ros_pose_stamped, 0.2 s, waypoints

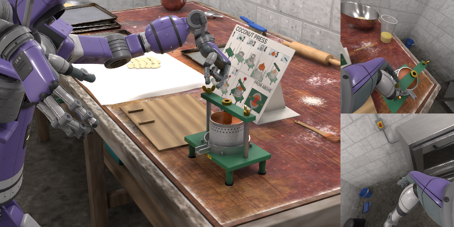R 302 -458 1324, 72 32 -61, 12 -93 -34, 96, tips 15 -12 123, 21 106 124, 4 106 125, -13 107 122. L 546 358 1046, -27 -72 -64, -92 -1 40, 9, tips 14 -30 124, 16 -64 126, 7 -44 64, -10 -42 58. Base. Camera 470 -1335 1678, -3 92 -40, 100 3 -3
right_pose: {position: {x: 0.3025, y: -0.4584, z: 1.3242}, orientation: {x: -0.898, y: 0.012, z: -0.400, w: 0.182}}
right_gripper: {position: 0.0960}
right_thumb: {thumb_x: 0.0149, thumb_y: -0.0120, thumb_z: 0.1231}
right_index: {index_x: 0.0211, index_y: 0.1056, index_z: 0.1242}
right_middle: {middle_x: 0.0039, middle_y: 0.1063, middle_z: 0.1253}
right_ring: {ring_x: -0.0125, ring_y: 0.1067, ring_z: 0.1216}
left_pose: {position: {x: 0.5464, y: 0.3582, z: 1.0464}, orientation: {x: 0.697, y: -0.579, z: 0.139, w: 0.400}}
left_gripper: {position: 0.0090}
left_thumb: {thumb_x: 0.0139, thumb_y: -0.0302, thumb_z: 0.1237}
left_index: {index_x: 0.0157, index_y: -0.0642, index_z: 0.1260}
left_middle: {middle_x: 0.0069, middle_y: -0.0441, middle_z: 0.0645}
left_ring: {ring_x: -0.0099, ring_y: -0.0425, ring_z: 0.0579}
base: {forward: 0.0000, left: 0.0000, turn_left: 0.000}

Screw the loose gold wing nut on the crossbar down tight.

right_pose: {position: {x: 0.3023, y: -0.4582, z: 1.3243}, orientation: {x: -0.898, y: 0.012, z: -0.400, w: 0.182}}
left_pose: {position: {x: 0.5463, y: 0.3584, z: 1.0586}, orientation: {x: 0.700, y: -0.582, z: 0.140, w: 0.389}}
left_gripper: {position: 0.0095}
left_thumb: {thumb_x: 0.0145, thumb_y: -0.0297, thumb_z: 0.1237}
left_index: {index_x: 0.0156, index_y: -0.0643, index_z: 0.1259}
left_middle: {middle_x: 0.0069, middle_y: -0.0441, middle_z: 0.0685}
left_ring: {ring_x: -0.0099, ring_y: -0.0409, ring_z: 0.0637}
base: {forward: 0.0001, left: -0.0001, turn_left: 0.000}
